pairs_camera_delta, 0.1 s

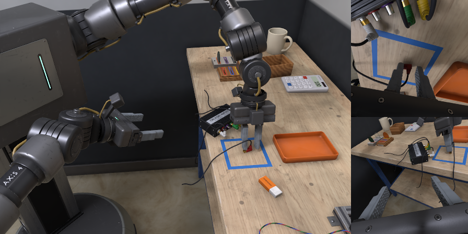R -74 23 807, 72 -2 70, 63 46 -63, 83. L 212 77 844, 5 93 36, 100 -7 6, 24. Camera 602, -3 -79 -61

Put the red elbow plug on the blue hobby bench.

R: position x=+0 y=+0 z=+0 | L: position x=-1 y=+1 z=+1 rotation rx=+0.1 ry=+0.0 rz=+0.2 grip=+6
